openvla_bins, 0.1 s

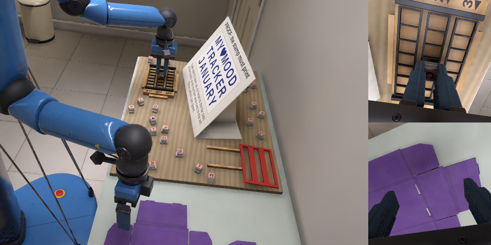R -128 204 820, -12 73 67, 21 -64 74, 94. L -90 -209 1365, -12 74 66, -99 -12 -5, 17. Base. Camera 839, 12 -73 -67

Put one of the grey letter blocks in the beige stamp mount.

128 128 128 128 128 128 255 127 130 130 128 128 128 1 128 128 128
